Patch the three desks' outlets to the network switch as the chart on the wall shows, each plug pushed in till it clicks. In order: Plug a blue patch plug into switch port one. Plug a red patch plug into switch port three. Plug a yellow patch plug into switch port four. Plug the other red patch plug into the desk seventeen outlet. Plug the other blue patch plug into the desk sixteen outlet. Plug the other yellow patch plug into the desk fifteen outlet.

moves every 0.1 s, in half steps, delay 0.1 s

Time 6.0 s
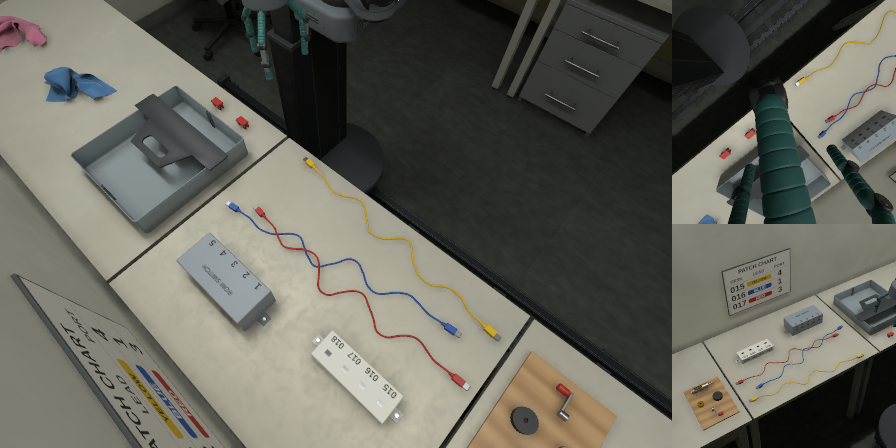C562 R458659445501599488579491439128e507560473

hold
B503500497
B510500490
B520500480
B531500470
B540501461
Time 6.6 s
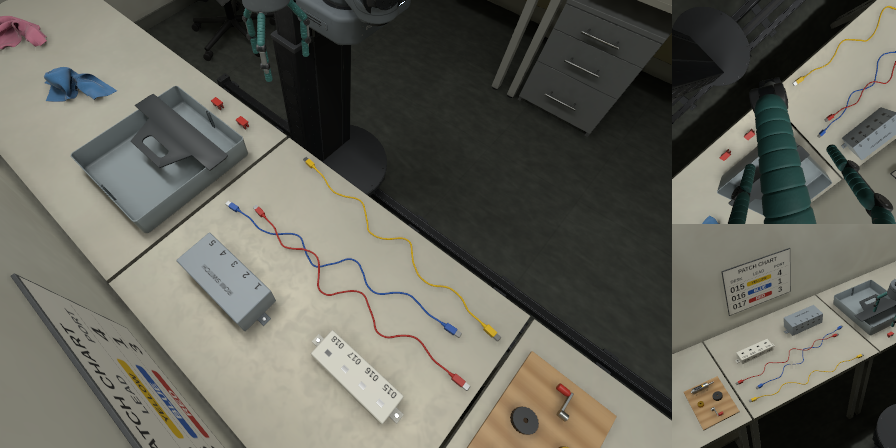C562 R459659442501599487575491435128e510560467

B548503454
B555505447
B561507441
B565510437
B566514436
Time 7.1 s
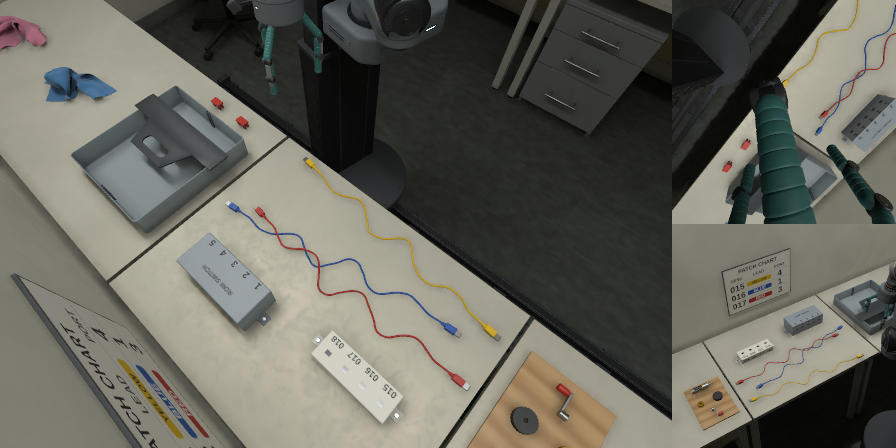C562 R467659430499599487560491421128e522560444

B566517435
B563520436
B559522439
B554523444
B547523449
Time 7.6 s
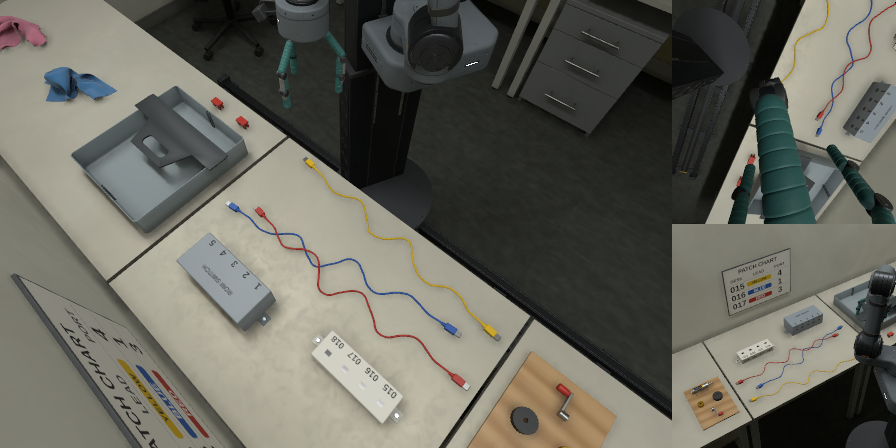C562 R479659419496599488541491409128e536560421

B539521456
B531518464
B523514474
B514509484
hold
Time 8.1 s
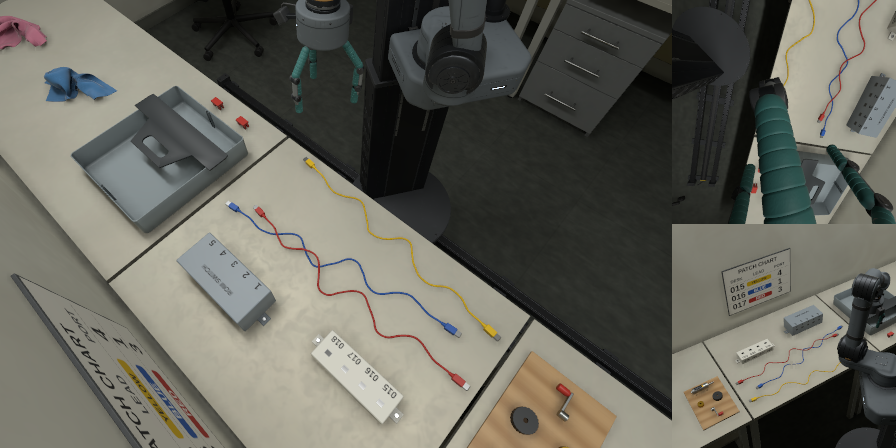C562 R487659415494599489529491405128e543560410

hold
hold
hold
hold
hold
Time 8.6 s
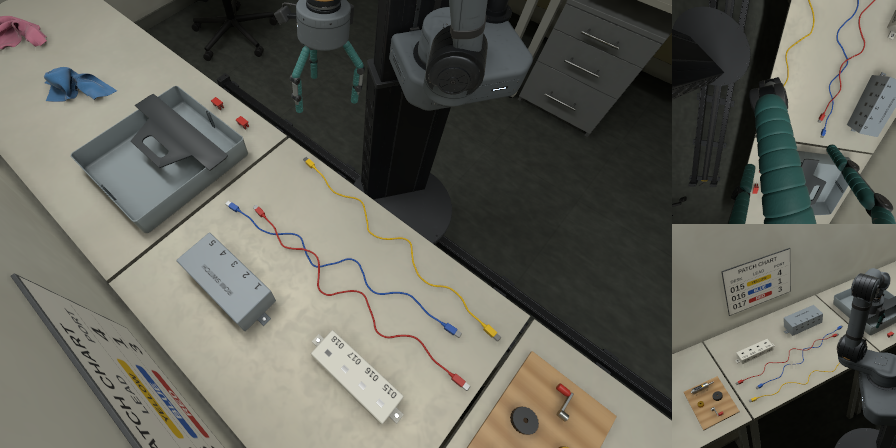C562 R487659416494599489529491405128e543560410

hold
hold
R496500498
R485502494498496504500
R470506485499492510500
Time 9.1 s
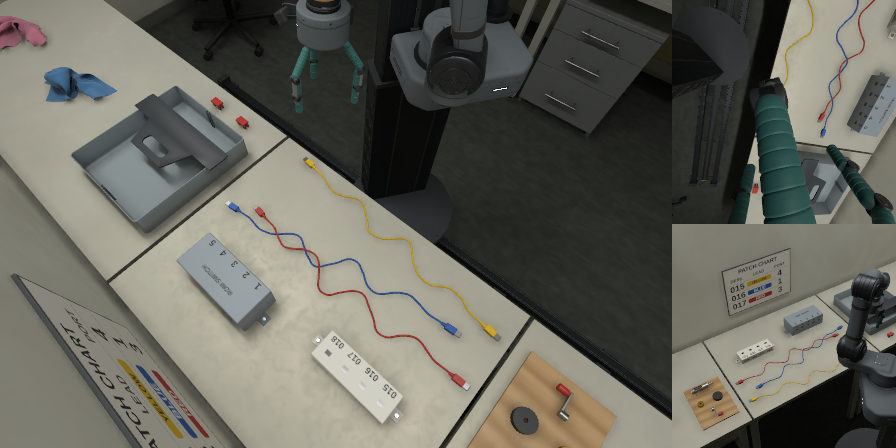C562 R485660415493599489530491405128e542560410

R455508479498488514500
R442508471496486519500
R427510464497484523500
R414510458499482528500
R406510451500480532500
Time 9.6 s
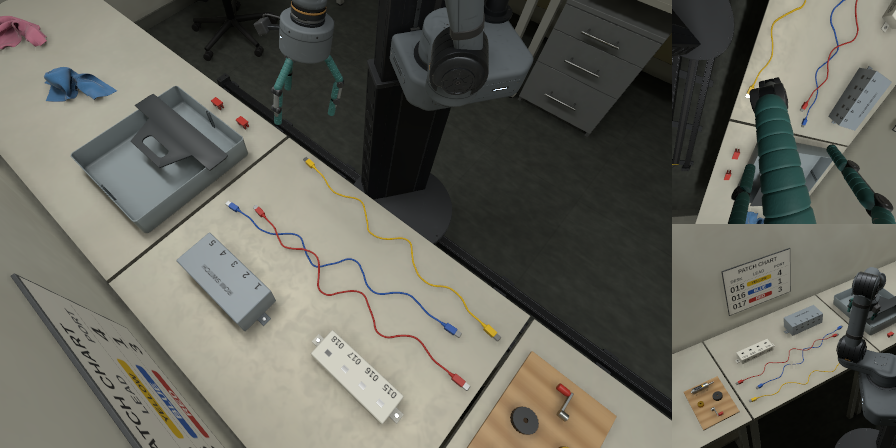C562 R468662407478596485544496410128e536562410

R399508447500482534500
R393506446502484538500
R391506444505484540500
R395506448509486541500e459524479
R402508453515490541500e464522472
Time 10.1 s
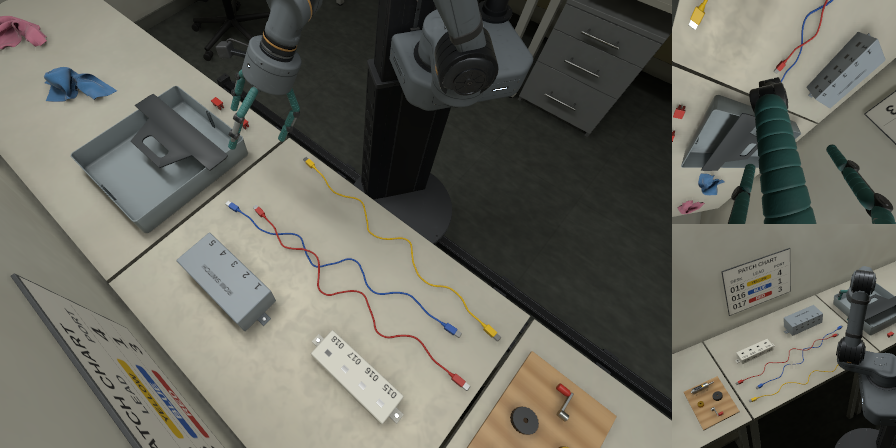C562 R441665393451586483556516419128e525567406

R409510462519496538500e466526466
R422512469524498535500
R437512479530500533500e475540455
R452516487536502528500e478542450
R469520496541506523500e481546444
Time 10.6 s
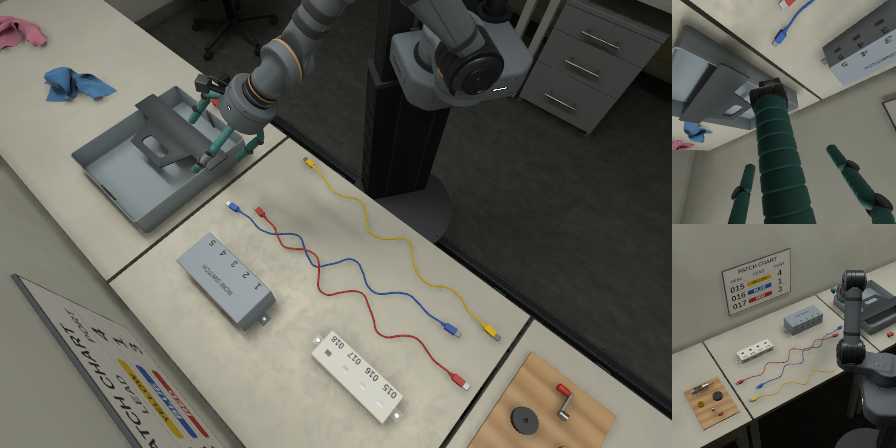C562 R422670386429570501549550429128e515576395

R486520498543508519500
R503516490540508517500
R520510478538510516500
R534506468538510514500
R546504466535510510500
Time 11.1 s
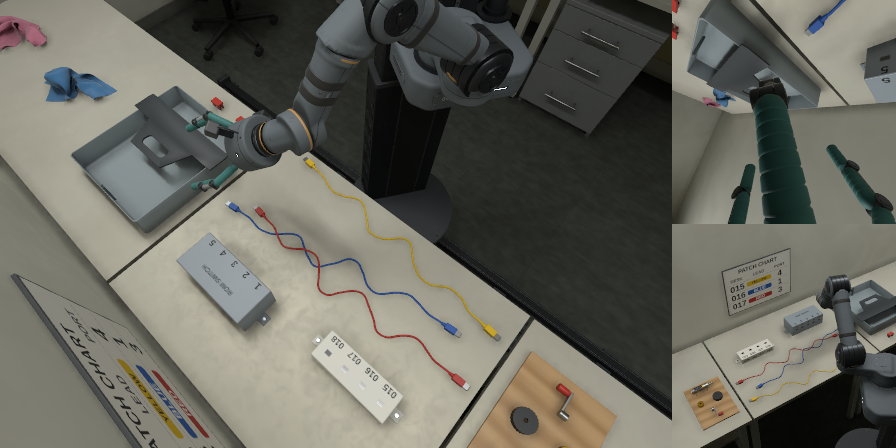C562 R423673382421554529535579449128e514587378

R553504472535510506500
R556502477533508504500
R556502479531508504500
R552500484527506503500
R545500487522504501500
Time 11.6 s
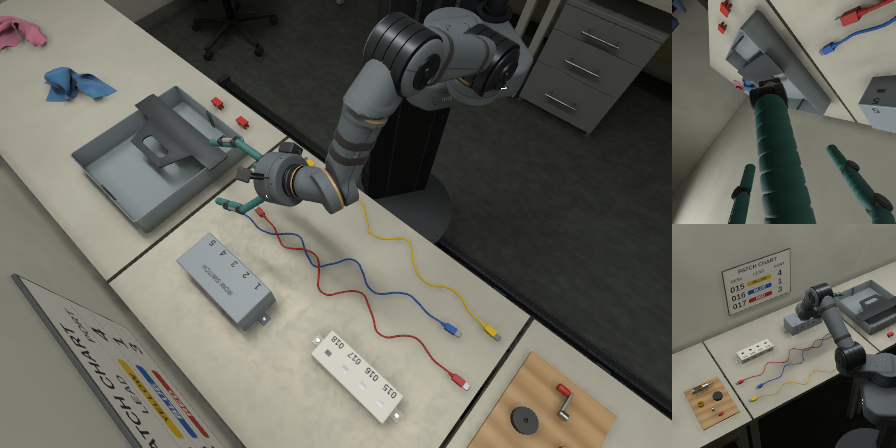C562 R438674376421540548529591471128e521596363

R535498490518504500500
R527500493514504498500
R516500496508502499500
hold
hold
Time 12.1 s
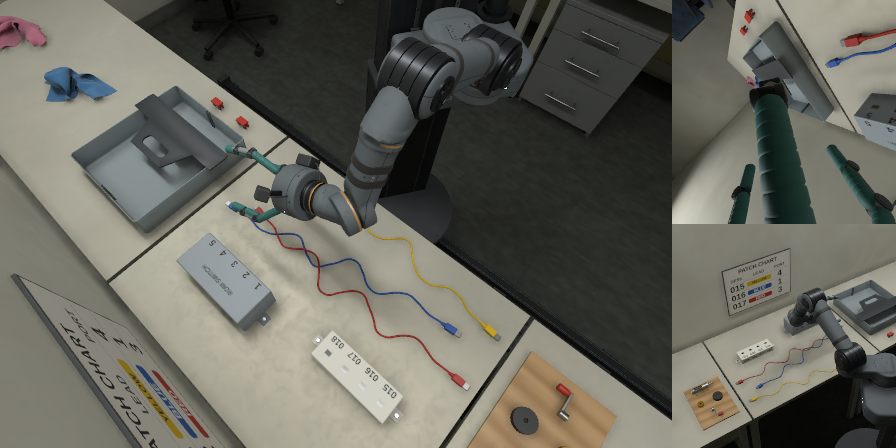C562 R444674374422535553528594480128e524599359

hold
hold
R498506500500500500460
R496516500500500500460
R492530501500500500460
R488540501500500500460
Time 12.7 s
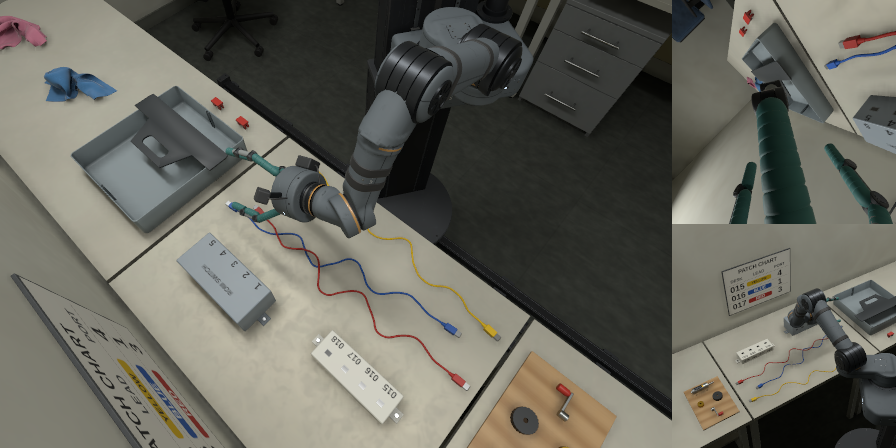C562 R443677374423535553528594480115e523602358

R484546500500500500460
R484550500500500500460
R486552500500500500460
R486552500500500500460
R484552500500500500460
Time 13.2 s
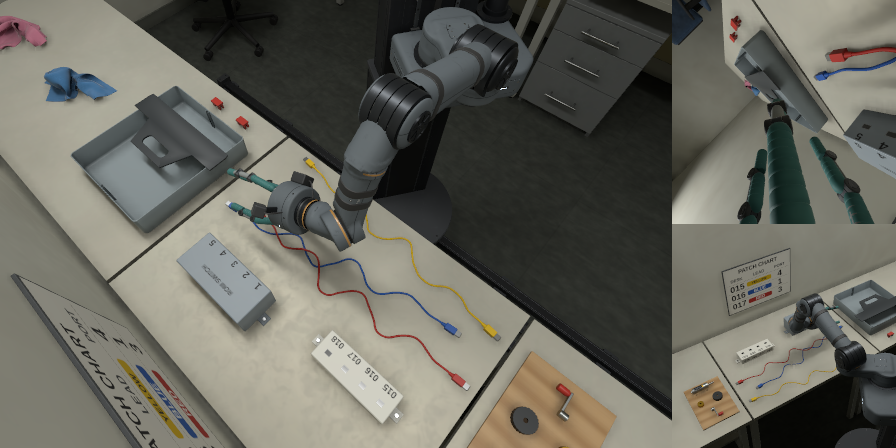C562 R439691374423534554528594481070e517615355

R484552502500500500461
R484552500
R486552500
R484552500
R484550500
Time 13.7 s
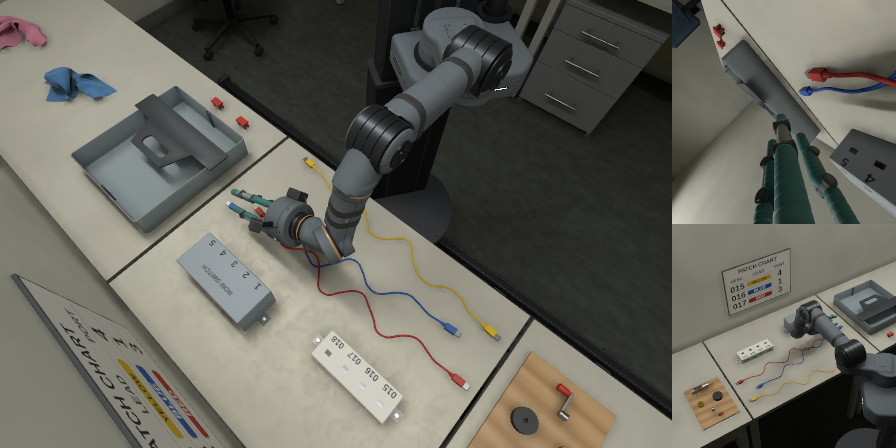C562 R435705375423533555527594481032e512629354

R486548502
R488544499
R490534499498500500500
R494522499
hold
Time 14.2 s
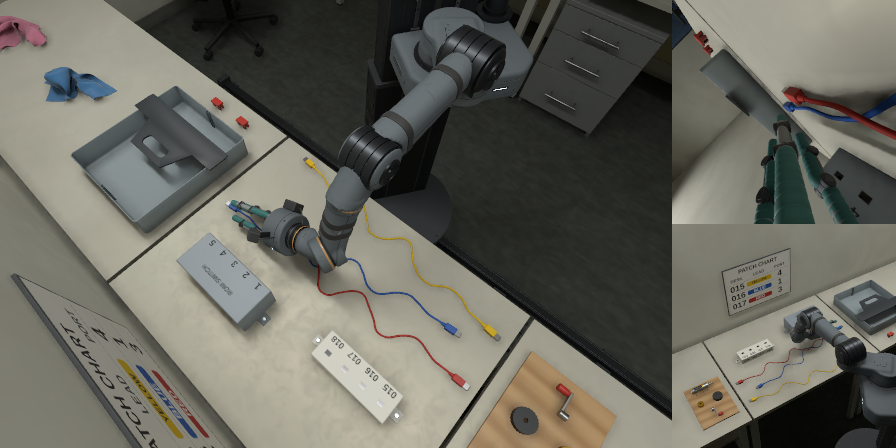C562 R432715375424533555527594480031e510639355

R500502500
hold
hold
R495502505500500498495
R489506513
R483512524500498500500
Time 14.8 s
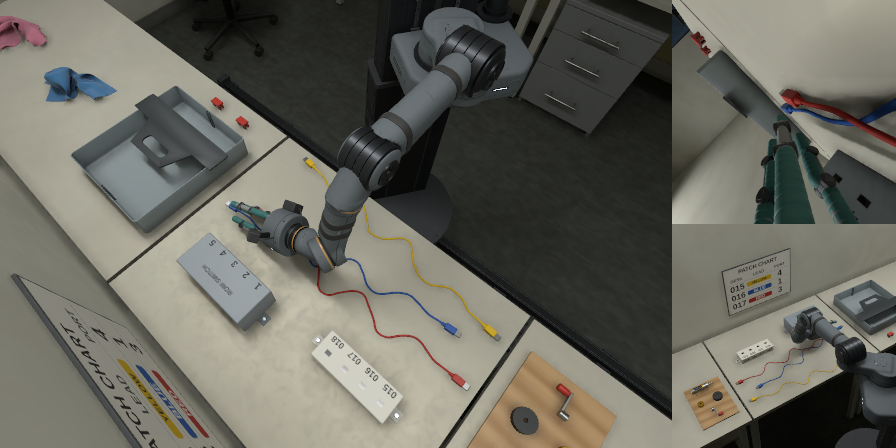C562 R431716376424534555528594480028e508639355

R479518529
R481522526500498500500
R484522518500498498500
R491516509
R496510502500500500482
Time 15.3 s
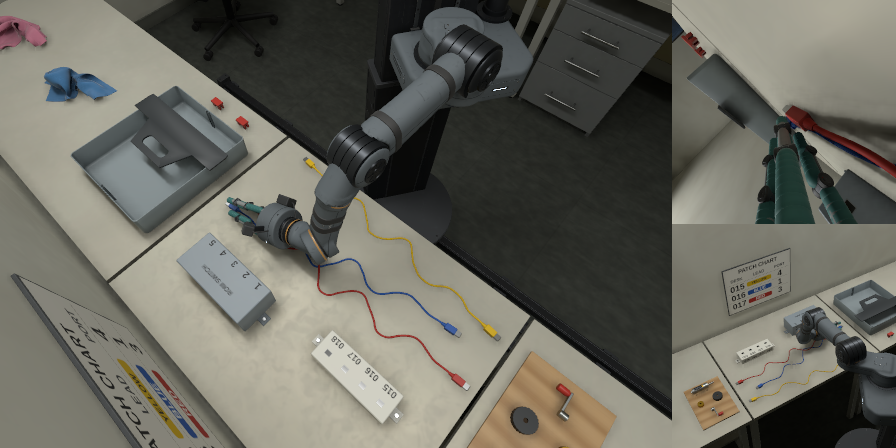C562 R426721382423535554529594481027e504643359

R500506500
hold
hold
hold
hold
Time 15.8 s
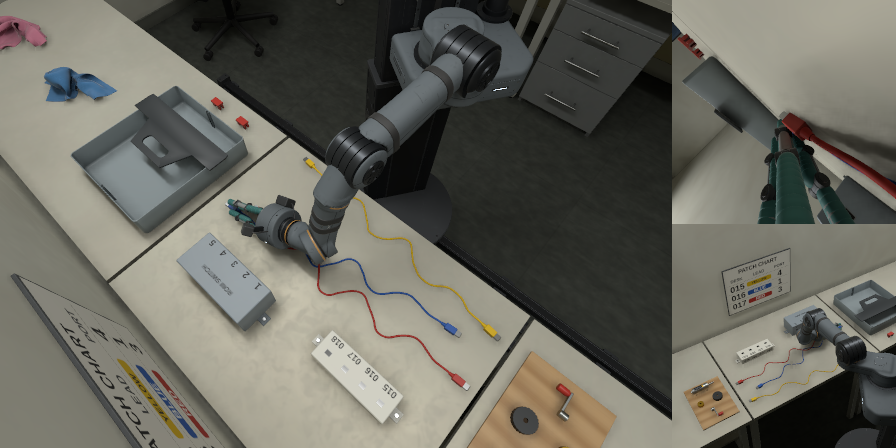C562 R426722382423534554528594481018e504644359

hold
hold
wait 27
R502488496500496500500
R507474491500490500500
R516454482500482500500
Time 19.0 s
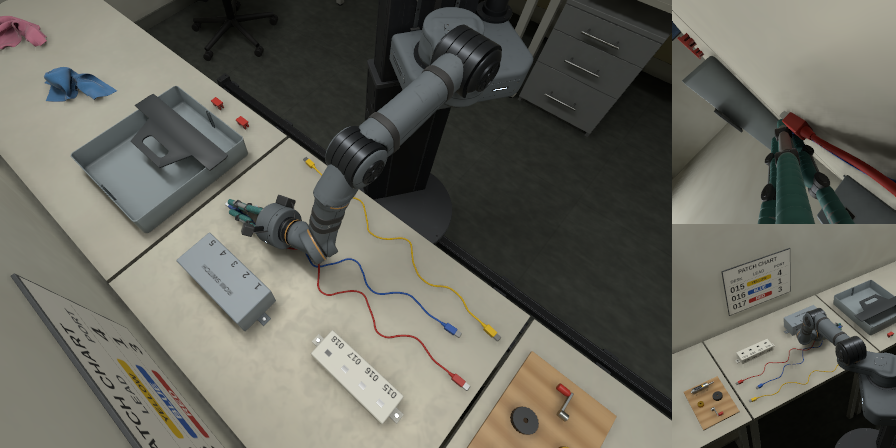C562 R426720381422534552529594481018e505640359

R525446473500474500500
R530456466500470500500
R532476464502466502500
R532490462502464502500
R534496462500462500500
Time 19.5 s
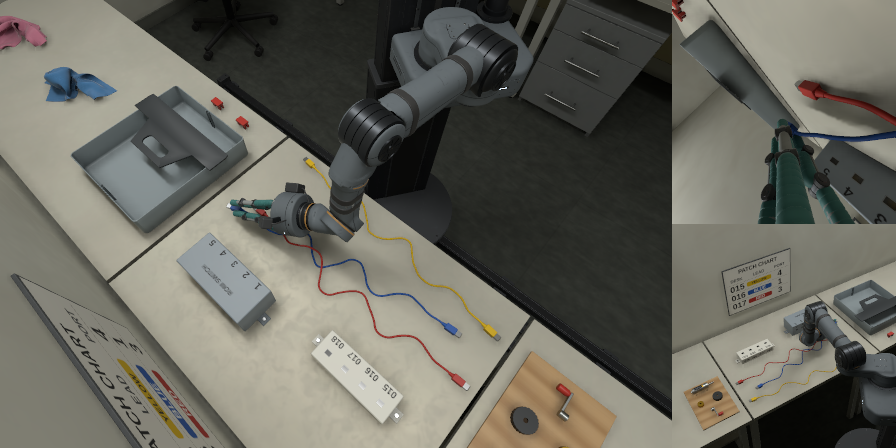C562 R434710373410534528533594490018e512627361

R534498462500464500500
R534498462500464500500
R536498460500462500500
R536498462500462500500
R536498462500462500500
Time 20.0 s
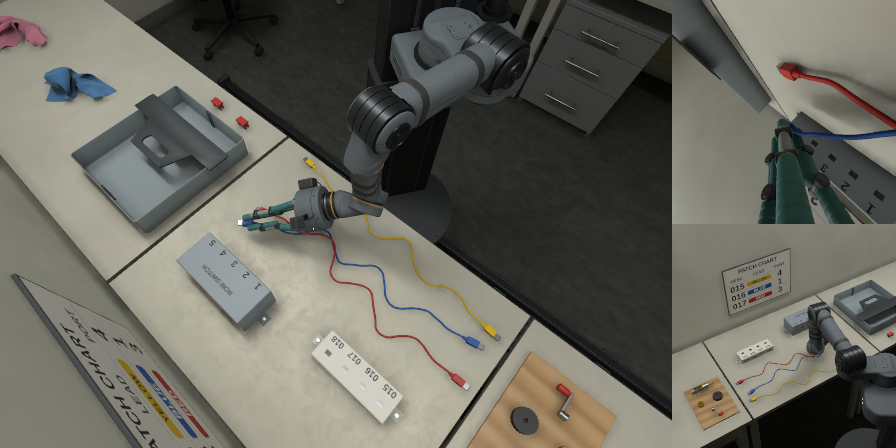C562 R443709363406535496535594502018e514624366

R536498462500462500500
R536498462498462500500
R536498462498462500500
R536498462500462500500
R534500462500462502500
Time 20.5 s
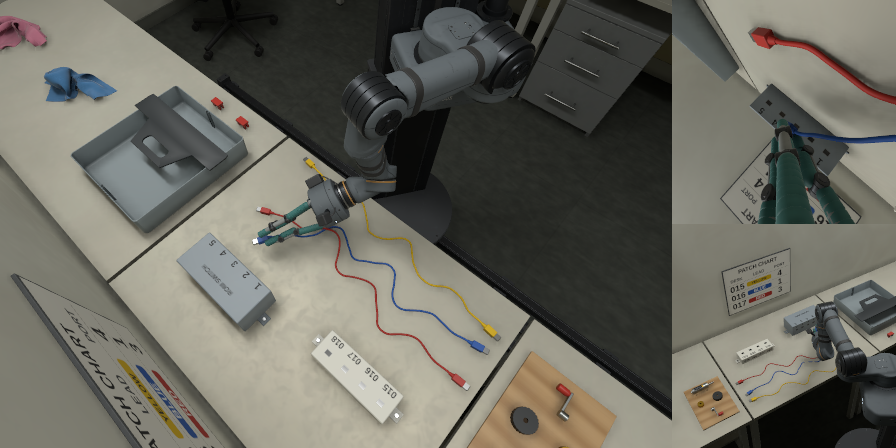C562 R453709352413535464532594513018e509625375

R531504458500462502500
R529510456500462500500
R523516455500462500500
R519518455500466500500
R512516468500476500500
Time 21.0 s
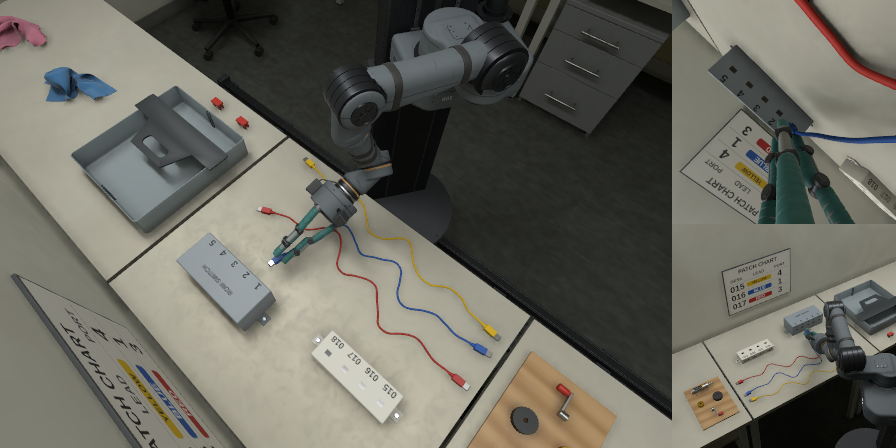C562 R462711340430534437525594523018e500629381

R506510481502484500500
R501506494
hold
hold
hold
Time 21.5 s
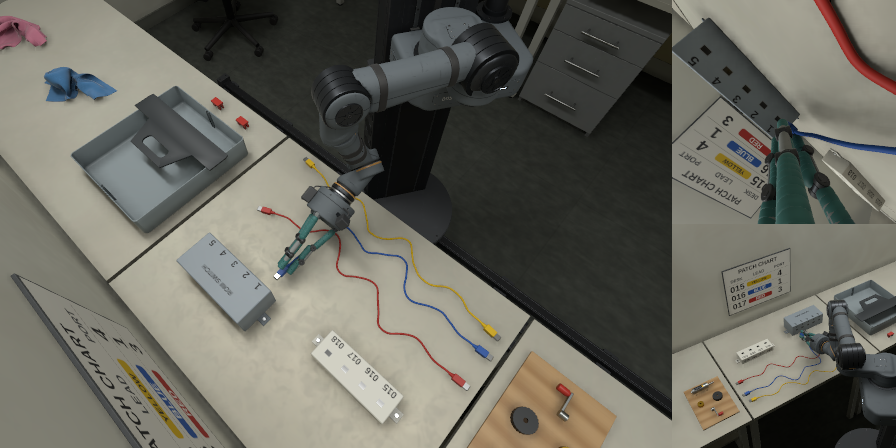C562 R463713337437535431523594526018e497630383

hold
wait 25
R498500496
R495500493
R491500489498500500500
R486500487
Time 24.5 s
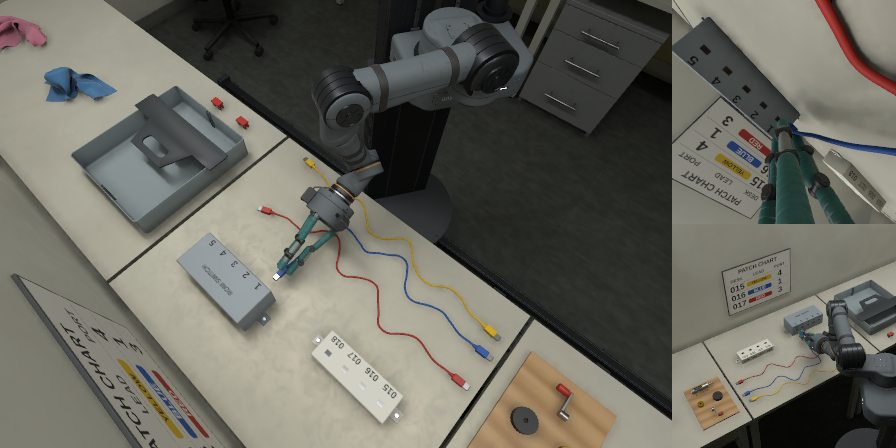C562 R462713336436534431523594526018e498630382

R484500486
R486498486
R489498491
R493500495
R496502496
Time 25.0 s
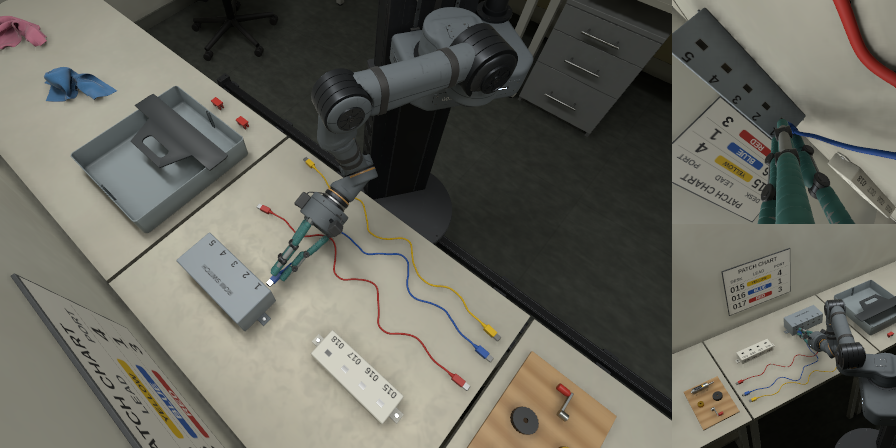C562 R459713333436534431523594525018e497629380

R496502496
R494502497
R493502495
R495502493
R495500491
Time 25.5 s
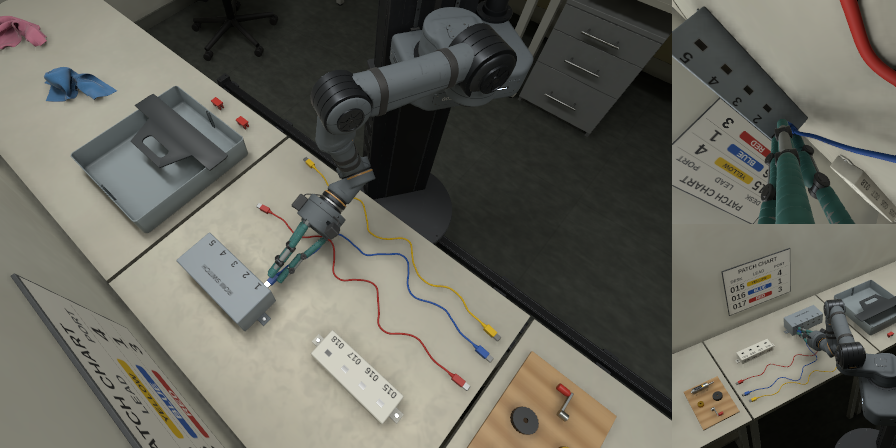C562 R457713331436534431523594525018e497630379

R491500489
R488500483
R486500482
R484500480
R484500480
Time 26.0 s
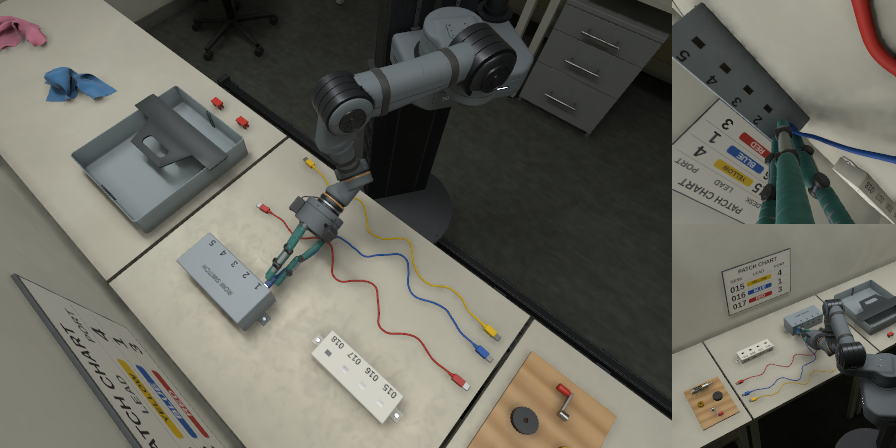C562 R456713330436535431524594525018e498629377

hold
R493498491
R497498494
R500498498
R502498502
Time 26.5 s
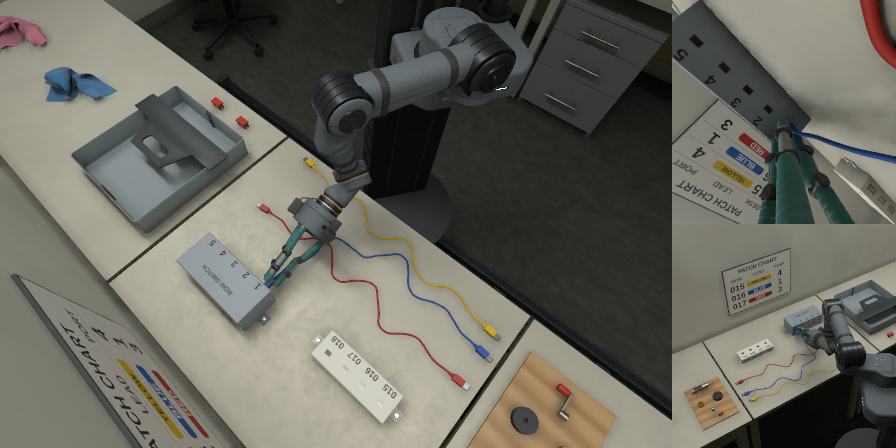C562 R455713329436535431524594525018e498629377

hold
R502498502498500500500
Re496502496
hold
hold
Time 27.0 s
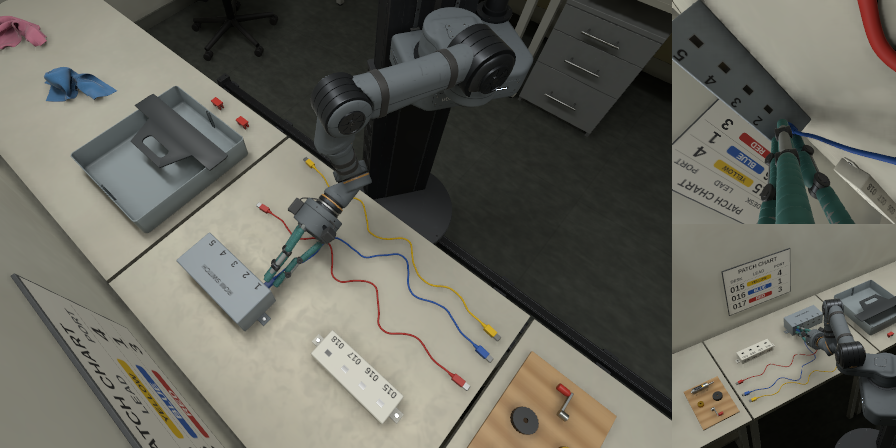C562 R455713329436534431523594525018e497629377

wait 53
R502498502500500500514
hold
hold
hold
hold
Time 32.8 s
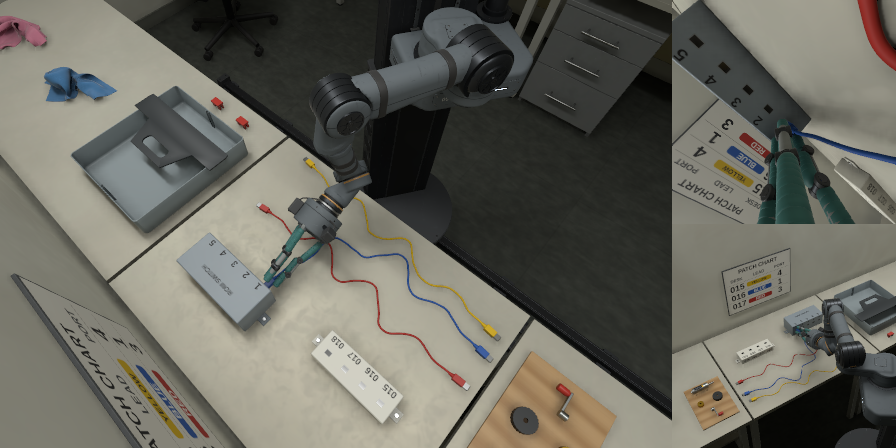C562 R456713329436534431523594525023e497629377

hold
hold
R502494502
R505486505
R507474511500502500500
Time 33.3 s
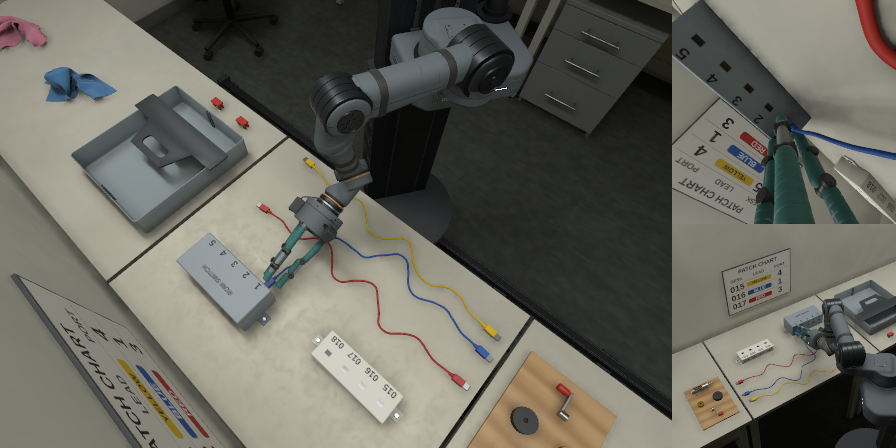C562 R456712330436534431523594525032e497628377

R508462519500506500500
R505466526500516500500
R500480530500526500500
R496496533500532500500
R494504535500536502500
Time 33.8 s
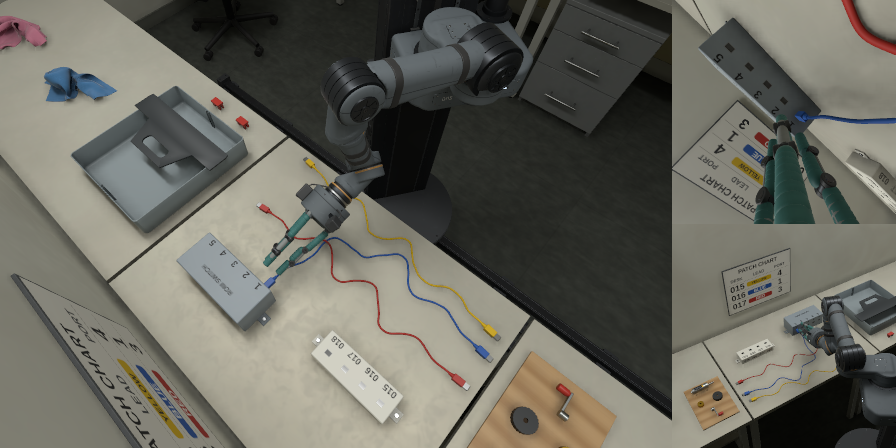C562 R457705337426534442528594521032e505621375

R492508537500538502500
R492508537500538500500
R492508539500538500500
R492508539500538500500
R494508537500540502500
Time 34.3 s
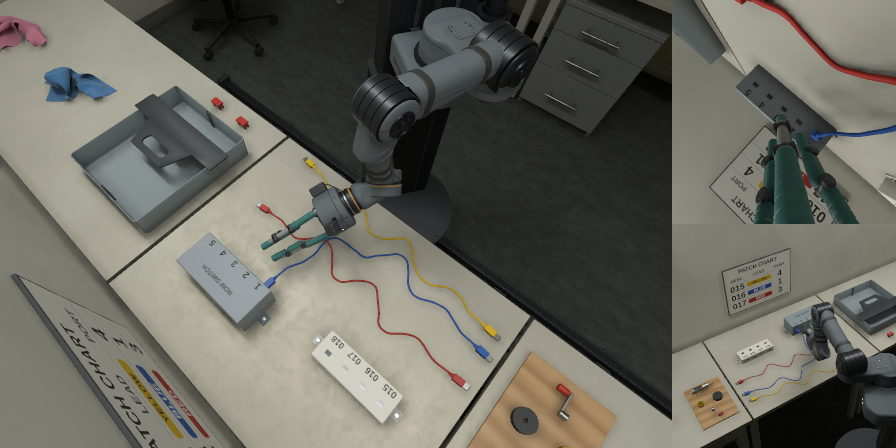C562 R455707347411534470533594510032e518623367

R494508537502540500500
R496510539502538500500
R494508539500538500500
R494508539500540500500
R496508537500538500500e512508468
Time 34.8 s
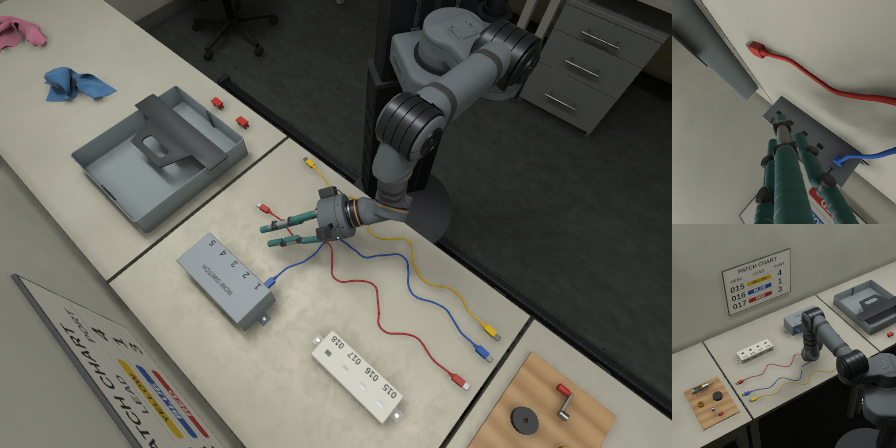C562 R453709357406534502534594499032e527625358

R496508539500538500500
R494508539500538500500
R496510537500538500500
R498512536502536500500
R498516534500534500500
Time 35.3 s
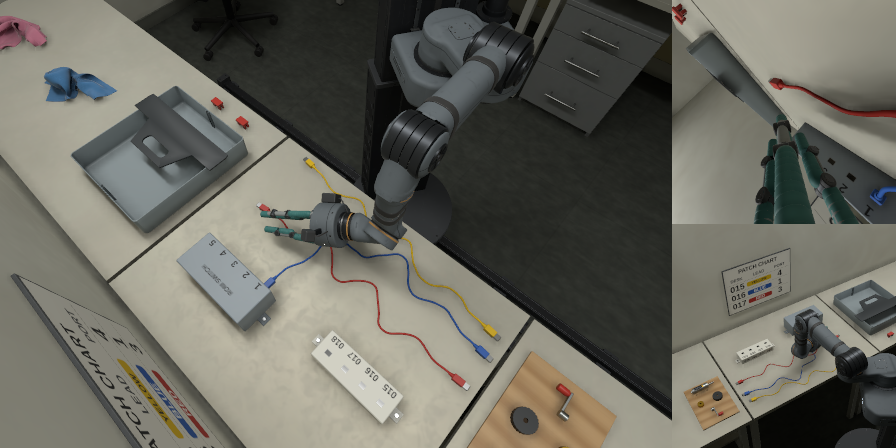C562 R452712368412534534532594488032e527629353

R496522535500534500500
R499522528500528500500
R500516518500518500500
R501508510500510500500
hold
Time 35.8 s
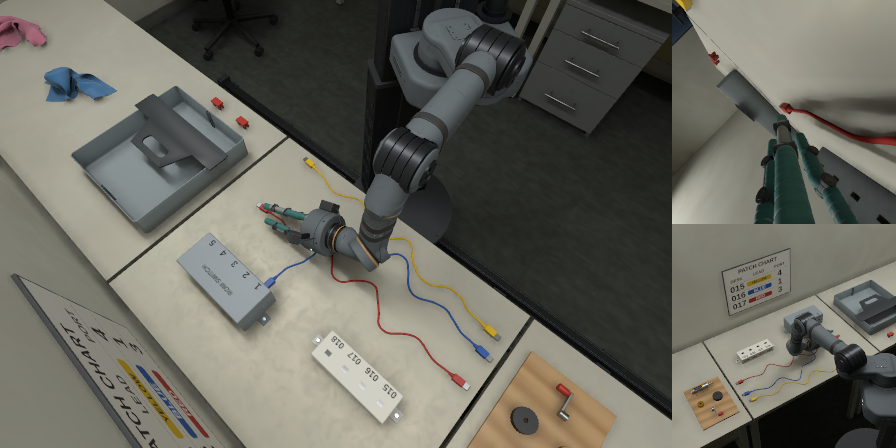C562 R452716374422534553528594481032e524636351

hold
R498500498500498500495
R495502505
R491504511500502500500
R482510522
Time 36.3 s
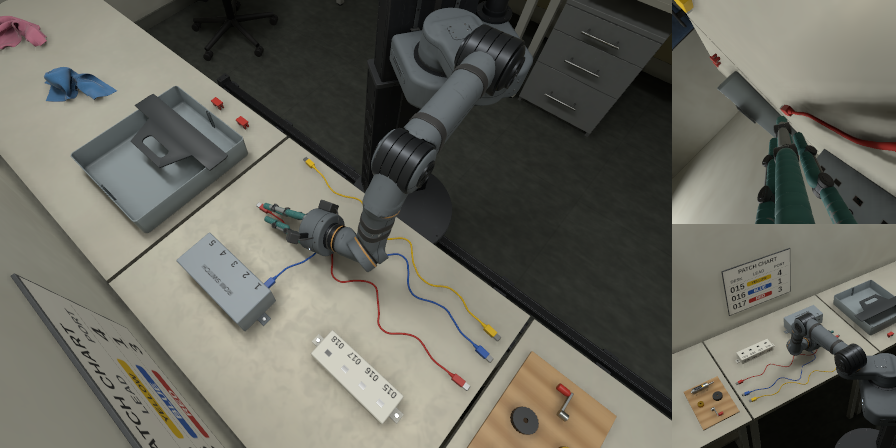C562 R451717375422534553528594481027e523636352

R477514527498502500500
R479518525
R486518516500502498500
R493514507
R498510502500500500482
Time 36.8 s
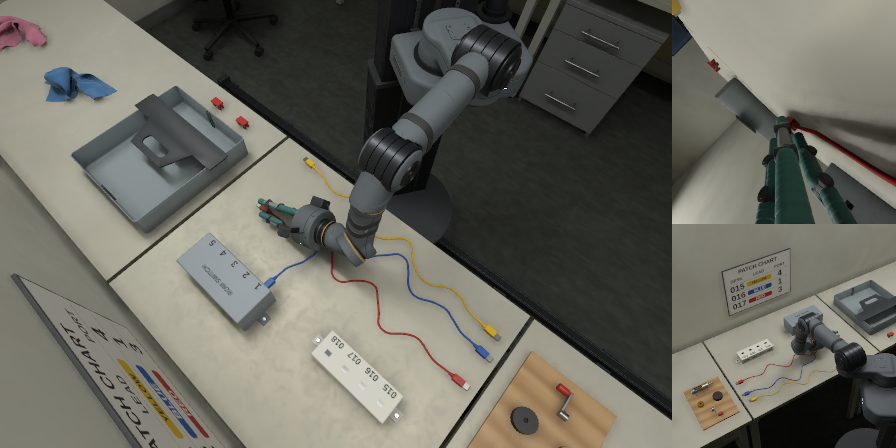C562 R447721380424534554528594480027e518640354

R500506500
hold
hold
R500502500
hold
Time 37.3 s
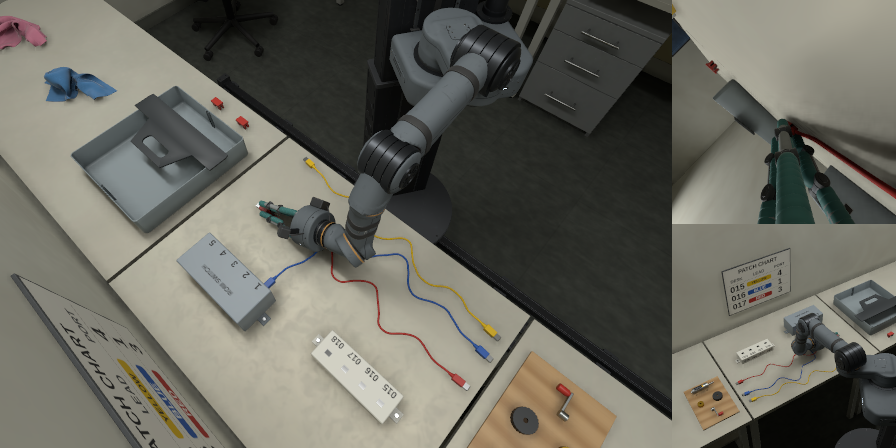C562 R447722380423534554528594480018e518641354

hold
hold
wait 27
R500488498500496500500
R499474494500492500500
R498454486500482500500
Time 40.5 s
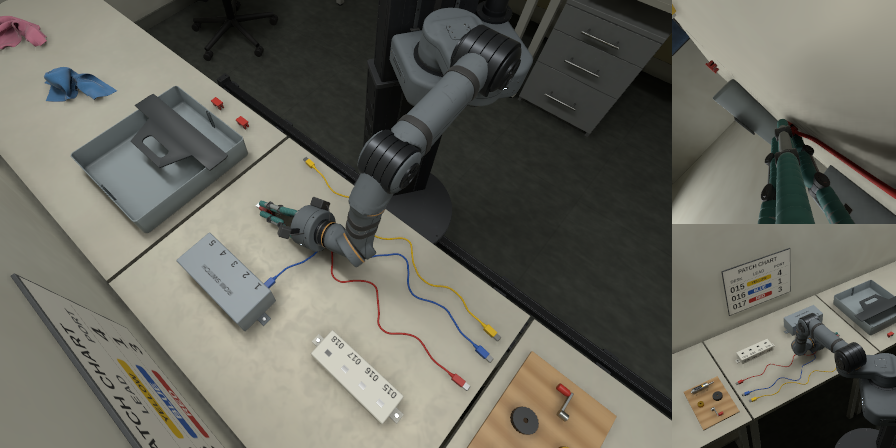C562 R447720380422534552528594481018e519638355

R498444482500474500500
R497456478500468500500
R497476474500464502500
R497490472500462502500
R499496472500462500500
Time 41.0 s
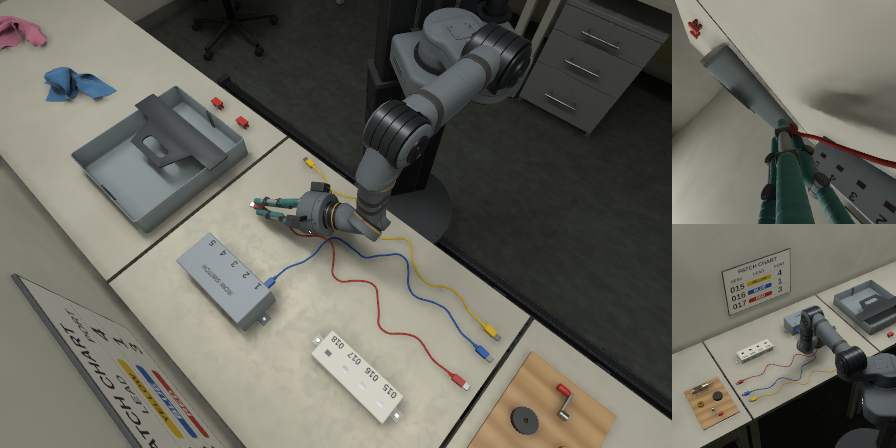C562 R446710374411534529533594489018e520626360

R499498472500462500500
R499498474500462500500
R499498474500462500500
R501498472500462500500
R501498472500462500500
